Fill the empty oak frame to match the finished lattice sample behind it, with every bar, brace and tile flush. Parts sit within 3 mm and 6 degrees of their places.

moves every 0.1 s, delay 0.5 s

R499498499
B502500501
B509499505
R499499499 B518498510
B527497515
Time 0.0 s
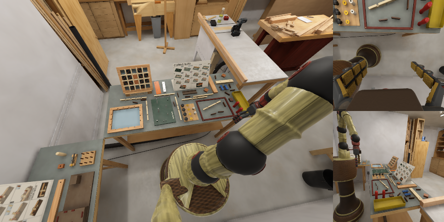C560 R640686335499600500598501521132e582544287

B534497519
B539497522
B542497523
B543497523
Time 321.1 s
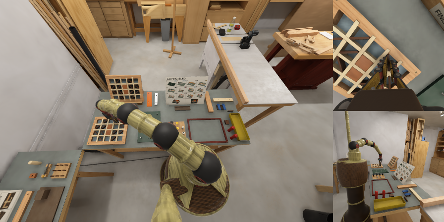C560 R379750364501600500569499573007e455625314

hold
hold
hold
hold
R505490499
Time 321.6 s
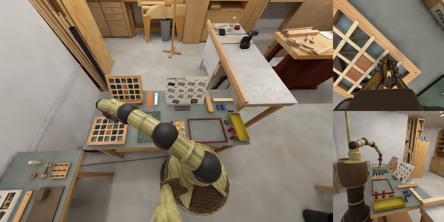C560 R379750364501600500569499573008e454625314

R510482500500499500503
R521473502500498500500
R534471502500497500500
R545468504500497500500
R550467505500496500500
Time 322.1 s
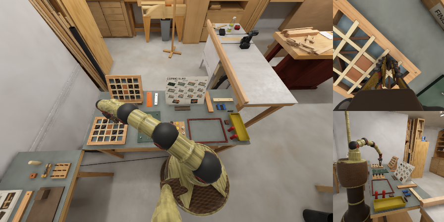C560 R379750364501600500569499573014e455624314

R553469505500496499500
R554473505499496499500
R556482505499496499500
R558489506500495499500
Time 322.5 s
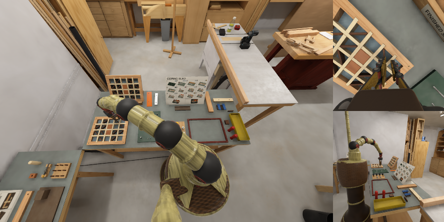C560 R389740365500600500567500575016e462607314

R561496506500495499500
R561497506500495499500
R561498505500495499500
R560498505500495499500
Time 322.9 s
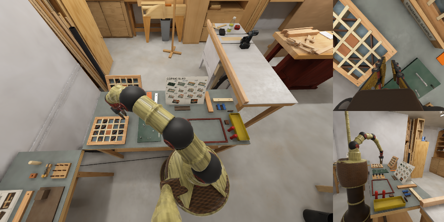C560 R409729367500600500562500578017e473589315

R560498505500495499500
R560498506500496499500
R560498506500496499500
R560499506500495499500
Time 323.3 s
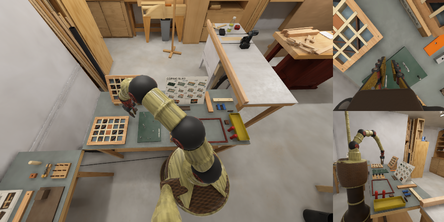C560 R432728369500600500557500582017e484580317

R560499506500495499500
R560498506500495499500
R560498506500495499500
R559498506500495499500
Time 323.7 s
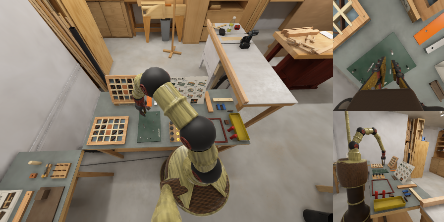C560 R456728372500600500552500586017e496574320

R560499505500496499500
R560498506500496499500
R560499506500495499500
R560498507501495499500
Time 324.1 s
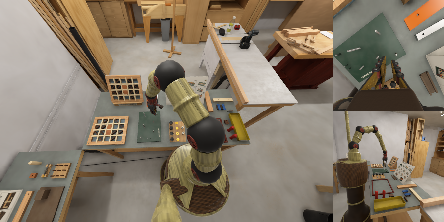C560 R482728374500600500544500590017e509570323

R561499506501495499500
R560498506500495499500
R560499505500495499500
R560498507500495499500
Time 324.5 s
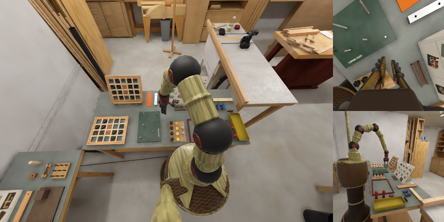C560 R502728376500600500540500592017e522568325

R561499506500495499500
R561498507500495499500
R560499506500496499500
R560498506501496498500
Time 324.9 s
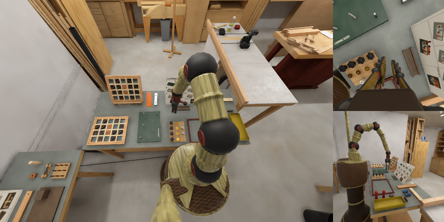C560 R526728379499600500533500594017e535567327

R560499506501495498500
R560498507500495499500
R559498507500495499500
R559498507500495499500
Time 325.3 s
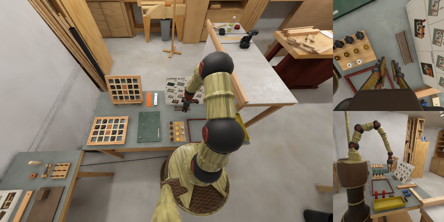C560 R549728381499600500526500597017e549568328

R559499506500495499500
R559498506500496499500
R559498506501496498500
R559498506501495498500
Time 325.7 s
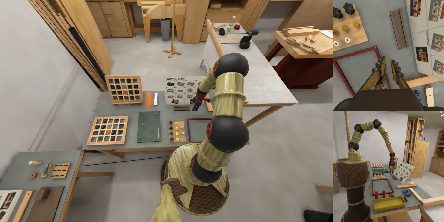C560 R573728384499600500520500598017e562570329

R559498506500495499500
R559498506500495499500
R558499506500495499500
R558501505500495499500
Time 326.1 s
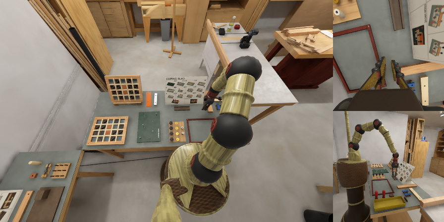C560 R599728386499600500513500599017e575574328

R557506505500495499500
R556512505500496499500
R554516505501496498500
R551517505501496498500
